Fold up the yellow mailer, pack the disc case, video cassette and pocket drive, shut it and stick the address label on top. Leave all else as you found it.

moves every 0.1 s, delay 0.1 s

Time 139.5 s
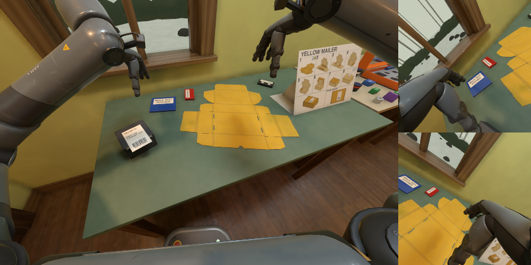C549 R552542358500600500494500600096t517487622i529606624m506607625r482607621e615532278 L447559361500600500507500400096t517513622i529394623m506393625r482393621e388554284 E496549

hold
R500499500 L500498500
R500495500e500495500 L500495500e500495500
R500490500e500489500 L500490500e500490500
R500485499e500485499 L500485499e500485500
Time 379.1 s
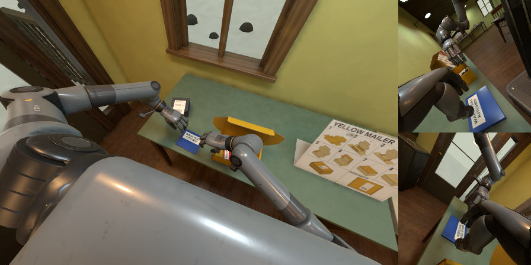C560 R507647316479597513417475550036t516520624i526573625m506573624r485573621e585612224 L470653347523597488413525543036t516479624i526428625m506427624r485427621e397565308 E521560

R483523525501499501500e483503524 L501511506
R496524518e491500514 L501512501
R501516509e496500505 L500508499
R502505502 L500502499
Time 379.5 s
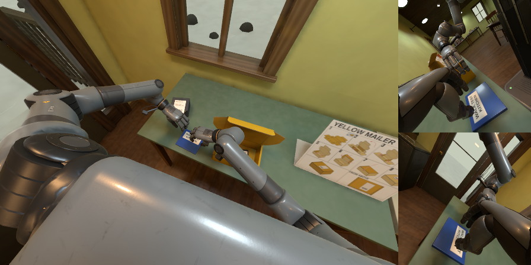C560 R498656327478597513416475548036t517520624i526573625m506573624r485573621e576614236 L471658350523596487416526547036t516479624i526428625m506427624r485427621e402570310 E521560

hold
hold
hold
hold
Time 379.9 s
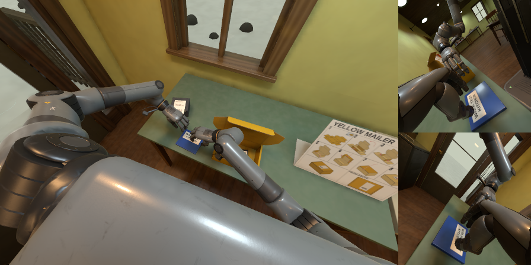C560 R498658328478597513416474548036t517520624i526573625m506573624r485573621e576614236 L471658351523597487416526547036t516479624i526428625m506427624r485427621e402570311 E521560

R501500500
R501500500
hold
hold
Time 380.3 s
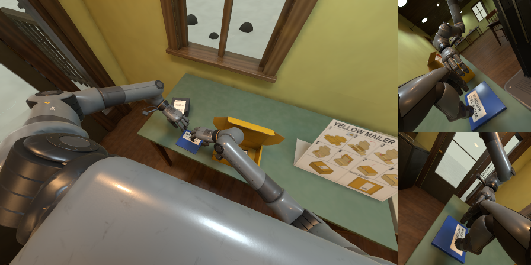C560 R498658328478597513416474548036t517520624i526573625m506573624r485573621e576614236 L471658351523597487416526547036t516479624i526428625m506427624r485427621e402570310 E521560

R500502500 L500502500
R500509500e500509500 L500509500e501508501
R500517500e500518500 L500517500e500516501
R500523500e500522500 L500523501e501522501
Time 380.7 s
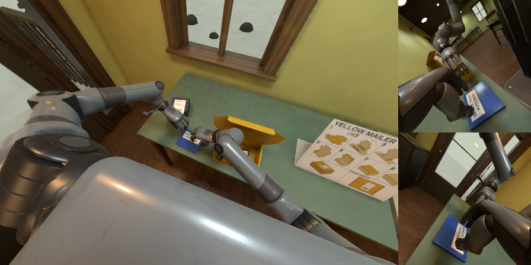C560 R499658328478597513416474548036t517520624i526573625m506573624r485573621e576613236 L471659351523597487416526547036t516479624i526428625m506427624r485427621e402569311 E521560

R500525501e500521500 L500525501e502524500
R500523500e500520500 L500523500e501523500
R500520499e500520500 L500520499e500520500
R500516499e500520500 L500516499e499517500
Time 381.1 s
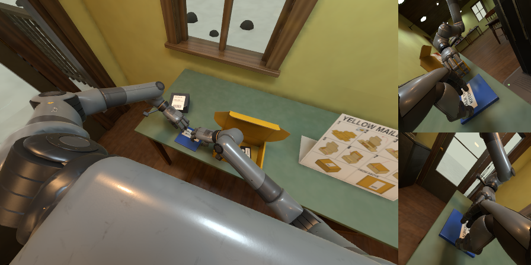C560 R498659328478597513416474548036t517520624i526573625m506573624r485573621e576613236 L471660351523596487416526547036t516479624i526428625m506427624r485427621e403570311 E521560

R500509500e501516500 L500509500e498511500
Re501507500
hold
hold
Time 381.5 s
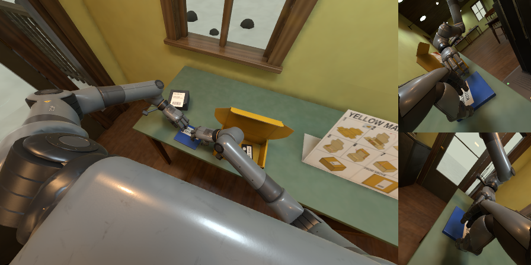C560 R498657328478597513416474548036t517520624i526573625m506573624r485573621e576614236 L470658351523597487416526547036t516479624i526428625m506427624r485427621e402569311 E521560

hold
R504504512499498501500 L501506500
R507509523499497501500 L502512501501499500500
R505513519 L501513502
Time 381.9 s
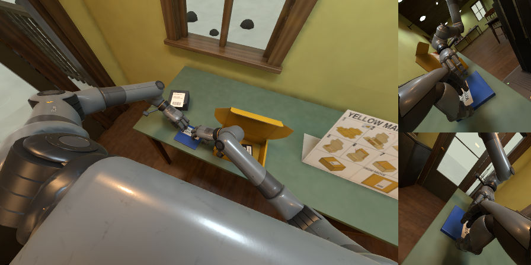C560 R500659332477597513415474546036t517520624i526573625m506573624r485573621e577613239 L471660351523597487416526547036t516479624i526428625m506427624r485427621e403570311 E521560

R502514508 L500510501500499500500
R501508502 L500505499
L500501498
R500500499
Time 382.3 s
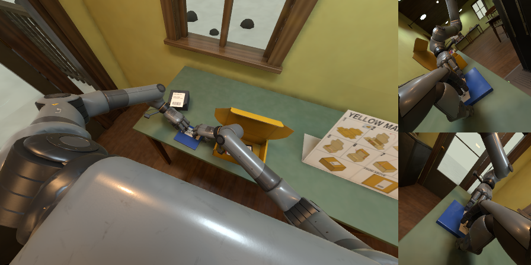C560 R501663335477596512415474546036t517520624i526573625m506573624r485573621e576612244 L471663351523597488415526546036t516479624i526428625m506427624r485427621e404573311 E521560

hold
hold
L500500500
R500500500 L500501500
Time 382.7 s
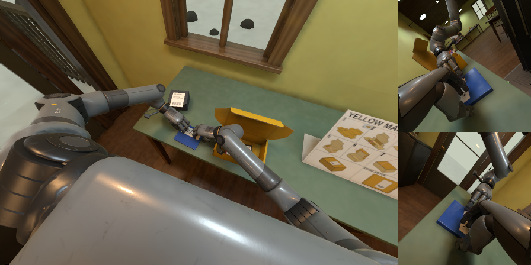C560 R500663335477596512415474546036t517520624i526573625m506573624r485573621e576612243 L471663351523597488415526546036t516479624i526428625m506427624r485427621e404573311 E521560

R500501500
R500502500 L500502500
R500503500 L500503500
R500503500 L500503500
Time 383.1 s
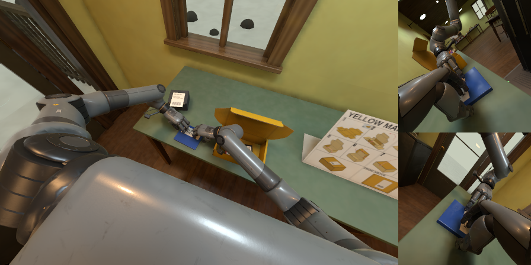C560 R500664335477596512415474546036t517520624i526573625m506573624r485573621e576612244 L471664351523597488415526546035t516479624i526428625m506427624r485427621e404573311 E521560

R500503500
Lt501501500
R500503500 L501503500
hold
L500503499
hold
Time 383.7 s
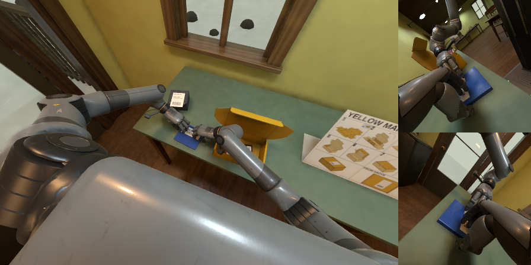C560 R500664335477597512415474546036t517521623i526573625m506573624r485573621e576612244 L471664352523597489415525546035t517479623i526428625m506427624r485427621e404574311 E521560

hold
R498502501500500500500t501499500 L503501498
R496501503 L505500496498500499500
R494501504 L506500495t500501500
R494501503 L506500496
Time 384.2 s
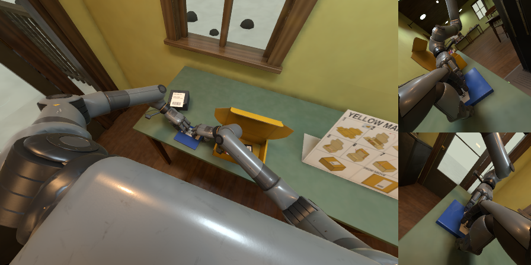C560 R499664336477597512415474546037t517520623i526573625m506573624r485573621e575612245 L472664350523596487415526546036t517480624i526428625m506427624r485427621e404574311 E521560

R494501502 L506501497
R494501502t500501501 L505501497
R495502502t500503500 L505501497t500498500
R495502502t500505500 L505501498t500496500
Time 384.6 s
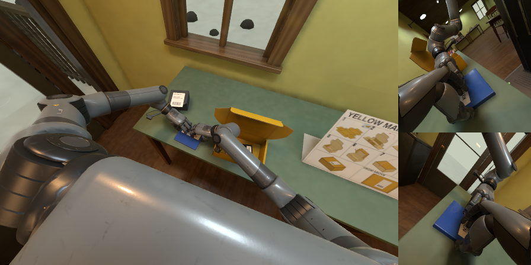C560 R497664337477597512415474546040t517516624i526573625m506571624r485573621e573612246 L474664349523597487415526546039t517484624i526428625m506428624r485427621e404574311 E521560

R496501502t500506500 L505500498t500494499
R496499502t500508500m500503501 L504499498m500497500
Rt500509500m500504501 L504498498500500500500t501492499
Rt500510499m500505501 Lt501491500m500495501
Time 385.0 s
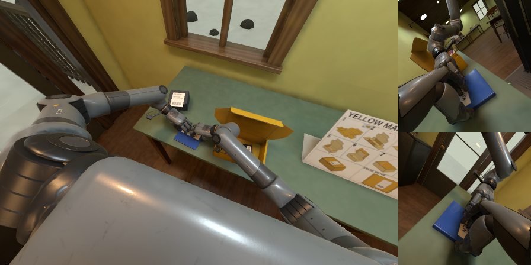C560 R497664337477597512415474546040t517516624i526573625m506571625r485573621e573612246 L474664349523596487415526546039t516485624i526428625m506430624r485427621e404574311 E521560

Rt500510499 Lt501490499
Rt501511499 Lt501489499m500494501
R496497500t501511498m500504500 L504497496t501488499
R496482495500498500500t501512498 L504482490500499499500t501487499
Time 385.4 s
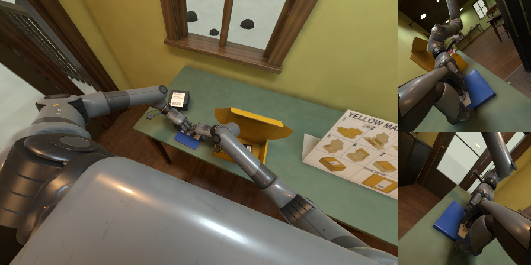C560 R497664337477597512415474546039t516517624i526573625m506573625r485573621e573612246 L474663349523597488415526545040t516484624i526428625m506428625r485427621e404573311 E521560

R495465489500496500500t501512498 L503465483500497499500t501486498m500495500
R494458482500494500500t501513498 L501459474500495500500t501486498e474462487
R496459476500493500500 L503461468499494500500t501485498
R506466475500494500500t502513498 L514467466499495499500
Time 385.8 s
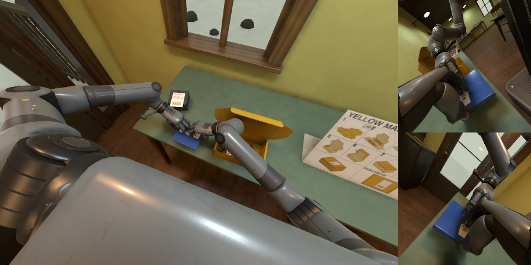C560 R497650331477597511412474541039t516518624i526573625m506573625r485573621e578611244 L473650342523597490412525540039t516483624i526427625m506426625r485427621e396563306 E521560

R518475476500495500500t502514498m500503500 L527475468499497499500t502485498
R530485478t502514497m500503499 L539485473499499500500
R537493481t502515497 L546494478t502484498m500498500
R539497483t502515497e523491474 L549497479e513513515
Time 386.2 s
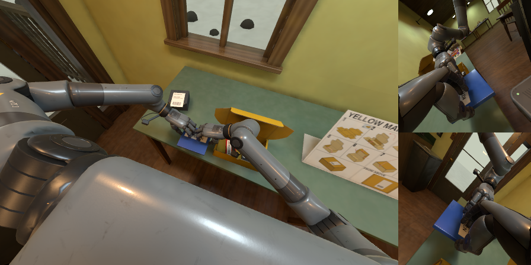C560 R509641320477597510410475536038t516518624i526573625m506573624r485573621e588608236 L484641330524597490410526536039t517482624i526427625m506425625r485427621e391554303 E521560

R539497484t502515497e521490474 L549497480500500499500t501484497m500499500e516513517
R539497483 L549497479m500499500
R538497483t502516497 L548498479
R539497484m500502501 L548497480m500499500
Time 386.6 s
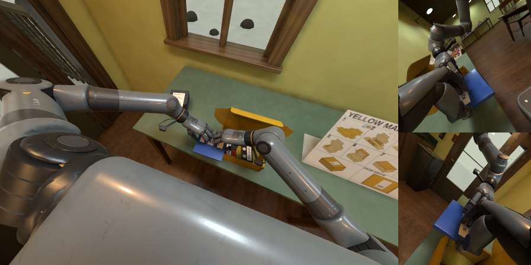C560 R528641313477597510410475536039t517518623i526573625m506574624r485573621e599603223 L503641322524597490410526535038t517481624i526427625m506426625r485427621e397559309 E521560

R539498485t502517497 L549497481t502484497m500499500
R540499490 L550498487m500500499
R540500497t502518497 L550499495m500501500e536518520
R537501509m500501500 L547499506t501483496
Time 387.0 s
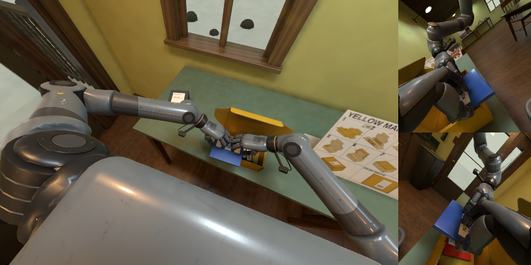C560 R548641307477597510410475536039t516518623i526573625m506574625r485573621e607595213 L523641317524597490410526535037t517481624i526427625m506426624r485427621e408567317 E521560

R533501519m500500501 L543500515
R525501520t503519497 L534500516500500499500
R516501516m500499500 L526500513t501482496
R506499509t503520497 L516498506
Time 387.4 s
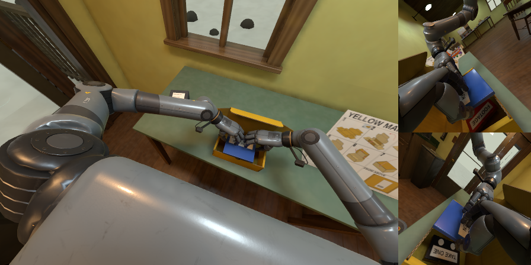C560 R562642313477597509410475536039t517519624i526573625m506575626r485573621e609592215 L537642323523597489410525535037t517481623i526427625m506427625r485427621e422573323 E521560

Rm500499499 L508497500
R495498500 Lt502481496
Rt502520496 L505498497
Rt502520496
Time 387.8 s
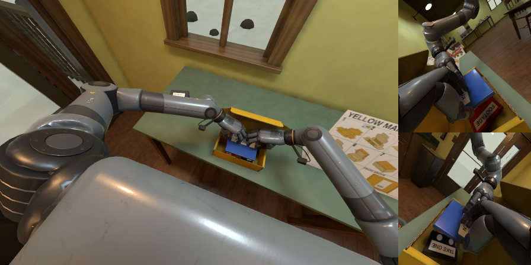C560 R565642315477597509410475536038t517519624i526573625m506573625r485573621e610592218 L540642324523597490410525535037t517481623i526427625m506427625r485427621e425574324 E521560

R495500502t502521496 L505500498
R495507504 L506507501t502480496
R496515506 L506515503
R496519506t503521495 L506518501
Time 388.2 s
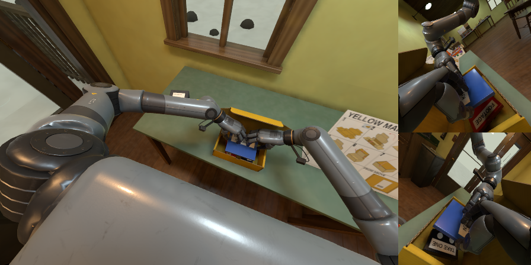C560 R565645315477597509410476536037t517520624i526573625m506573624r485573621e609593218 L540645325523597490410525535037t517481623i526427625m506427625r485427621e426575324 E521560

R495519504 L506518499t502480496
R494518501 L506517498t502479496
R493516500 L505515497
R493512501 L505512497
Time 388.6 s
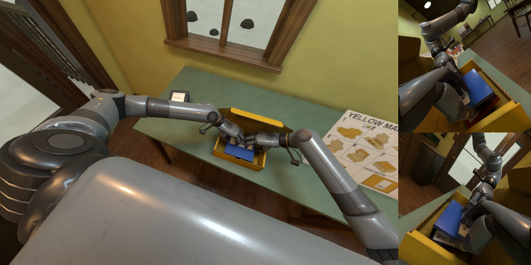C560 R565653316477597509410475536036t517520624i526573625m506573624r485573621e607595220 L540654326523597490410525535037t516481624i526427625m506427625r485427621e428580322 E521560

R494510501 L506509497
R493508501 L506506497t503479496
R493506501 L505504497t503478496
L505502497
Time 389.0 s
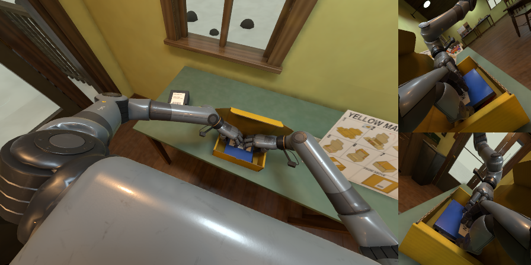C560 R565658316477597509410476536036t517520624i526573625m506573624r485573621e605597220 L540658326523597490410525535037t517481624i526427625m506427625r485427621e430582321 E521560

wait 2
Lt502478495
R494499501t503518496i500502500m500502500r500502500 Lt501480495i500498500m500498500r500498500
R495500501t503516496i500504500m500504500r500504500 L504498498t501483496i500496500m500496500r500496500
R497500500t502515496 L502499499t501484496e501498501
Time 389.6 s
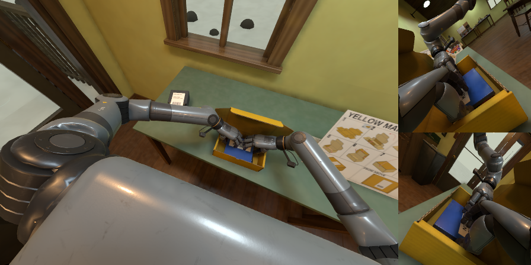C560 R566658316477597509410476536038t517520624i526574625m506574625r485574621e605597221 L540659326523597490410525535037t517479624i526426625m506426625r485426621e430583321 E521560

R498500499t502514496m500502500 L502498499t501485496
R499499499 L501497500t502486497i500499500
R498493500t502512497 L501491499t501488497
R498485500 L502484499t501489497
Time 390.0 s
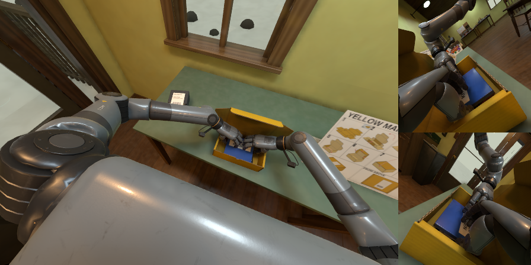C560 R566658316478597509410476536039t517522623i526577625m506577625r485577621e605597221 L539658326523597490410525536038t517478623i526424625m506423625r485423621e430582321 E521560

R497477500t502509498 L503477499t501491498
R497473499t501507499 L502472498t501493498
R499469494t501507499 L496469496t501493499
R503469489499501502500t501506500 L489469495499498500500t501495499
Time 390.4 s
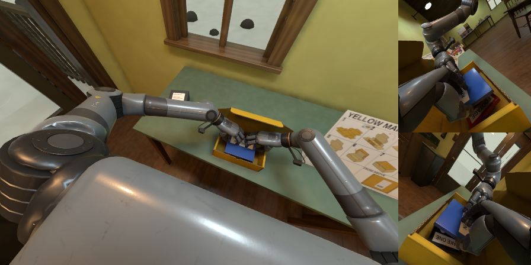C560 R566648315477597510410475536038t518522622i526577625m506577625r485577621e608595219 L539648326524597490410526535037t517477623i526423625m506423625r485423621e427578323 E521560

R515477487492511505500t500503500 L480476502492489502500t500497500
R527486488485521508500t499496501 L473485509483479504500t500504501e473482494
R531489489482525509500t498491501 L470490513480475506500t499509501
R532490489481526510500t499491501 L470491514480474506500t499509501
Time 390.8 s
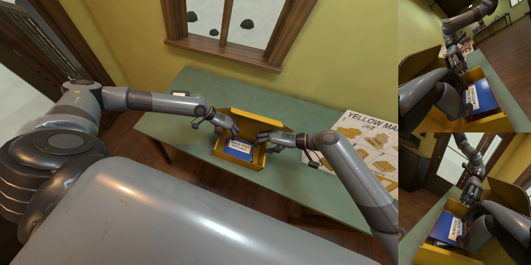C560 R574639310470595501422475558036t518525623i526577625m506577625r485577621e611590212 L529639327523595479404526511035t518475623i526423625m506423625r485423621e417570322 E521560

R532491489481526510500 L469491513480474506500t499507501
R531491488481525510500t500497500 L469491513480474506500
R531491489483525511500t500498500 L471491514480474504500
R530491492485526512500 L473491515480474501500
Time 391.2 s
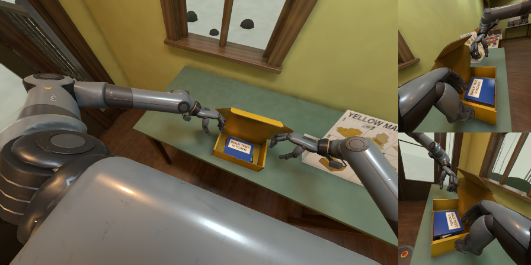C560 R587634304453588489455487588043t517517623i526577625m506577625r485577621e614583203 L516635333528588461407514465044t517483624i526423625m506423625r485423621e405562316 E521560

R528491498490527515500 L478491516482474496500
R524491502495527518500 L484492517484474490500
R521492505500526519500 L489492518486473486500
R518493508503526519500e488509483 L493493519489473484500
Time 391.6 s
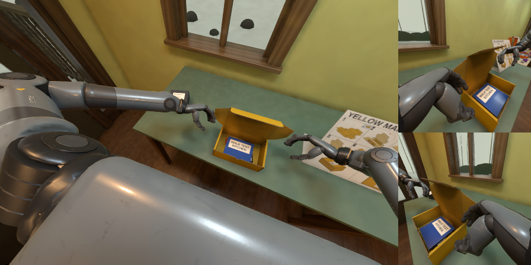C560 R598630304431572503497493600044t517517623i526577625m506577625r485577621e613581195 L508630340553572455430507429044t516484624i526423625m506423625r485423621e396556309 E521560

R517494510504526519500 L495493518490474483500
R515494510505527520500 L496493518490474483500
R513494512505527519500 L499493518491473482500e497514491
R510494515505526517500 L503494517492474483500e501516496
